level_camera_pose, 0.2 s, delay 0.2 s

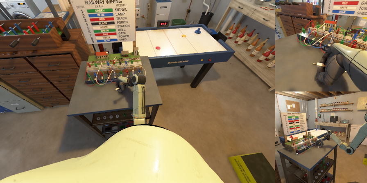R -160 671 498, -47 86 -19, -38 0 93, 5, tips 23 39 128, 24 72 130, 8 53 90, -14 48 80. Base. Camera 668, 0 81 58, 100 0 0
R460668374453586481462500593005t500500500i500500500m500500500r500500500 B500500500

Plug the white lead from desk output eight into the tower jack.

R460668374453587481463500593000t499501500i500494500m500499500
